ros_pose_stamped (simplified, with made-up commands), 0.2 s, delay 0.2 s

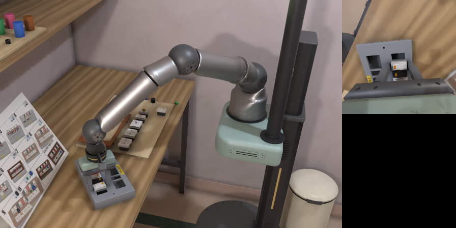R 493 471 48, 0 0 -100, 76 65 0, 51. Base. Camera 22 1431 996, 19 -83 -53, -97 -24 2
pose: {position: {x: 0.4926, y: 0.4711, z: 0.0480}, orientation: {x: 0.416, y: 0.909, z: 0.001, w: 0.000}}
gripper: {position: 0.0506}
base: {forward: 0.0000, left: 0.0000, turn_left: 0.000}

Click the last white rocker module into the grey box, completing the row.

pose: {position: {x: 0.4905, y: 0.4552, z: 0.0738}, orientation: {x: 0.428, y: 0.904, z: 0.000, w: 0.001}}
gripper: {position: 0.0507}
